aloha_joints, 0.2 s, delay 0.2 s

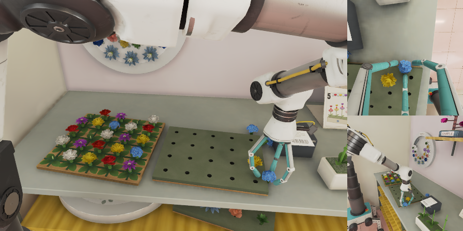R joints 48 83 -85 101 76 -55 -126, 381 -565 31, -1 1 -100, -86 52 1, 47, tips 0 -30 200, 26 15 199, -25 15 200. Torso joints 460. Base. Camera -250 -329 604, 85 7 -52, 9 -100 1
[0.832, 1.449, -1.488, 1.769, 1.324, -0.957, -2.204, 0.27, 0.000, -0.030, 0.200, 0.026, 0.015, 0.199, -0.025, 0.015, 0.200, 0.460, 0.000, 0.000, 0.000]

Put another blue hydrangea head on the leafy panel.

[0.838, 1.447, -1.498, 1.766, 1.323, -0.953, -2.203, 0.23, 0.000, -0.027, 0.199, 0.023, 0.013, 0.198, -0.022, 0.013, 0.199, 0.461, 0.000, 0.000, 0.000]
